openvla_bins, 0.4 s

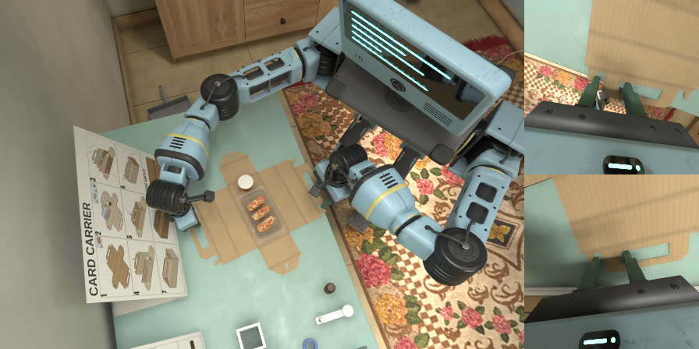R -197 122 1045, 13 34 93, 44 82 -36, 42. L 172 67 1071, -19 49 85, -44 -82 37, 42. Base. Camera 1016, 0 -41 -91

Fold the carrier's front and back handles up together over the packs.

128 128 128 128 128 128 60 129 128 128 128 128 128 61 128 128 128
